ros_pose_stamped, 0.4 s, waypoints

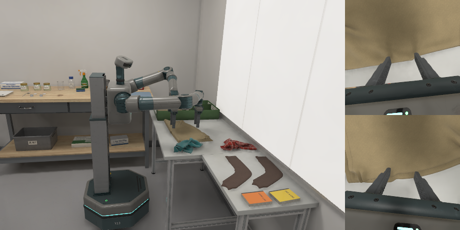R 677 -77 844, 0 0 -100, 8 100 0, 70. L 471 -67 843, 0 0 -100, 0 -100 0, 70. Base. Camera 65 -1869 1536, 21 93 -31, 98 -20 4
right_pose: {position: {x: 0.6770, y: -0.0772, z: 0.8444}, orientation: {x: -0.039, y: -0.999, z: 0.002, w: 0.000}}
right_gripper: {position: 0.0701}
left_pose: {position: {x: 0.4715, y: -0.0666, z: 0.8426}, orientation: {x: 1.000, y: 0.000, z: -0.001, w: 0.000}}
left_gripper: {position: 0.0699}
base: {forward: 0.0000, left: 0.0000, turn_left: 0.000}

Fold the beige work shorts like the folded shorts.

right_pose: {position: {x: 0.6787, y: -0.0734, z: 0.7999}, orientation: {x: -0.002, y: -1.000, z: 0.000, w: 0.000}}
left_pose: {position: {x: 0.4707, y: -0.0711, z: 0.7971}, orientation: {x: 1.000, y: 0.000, z: 0.000, w: 0.001}}
base: {forward: 0.0001, left: 0.0000, turn_left: 0.000}
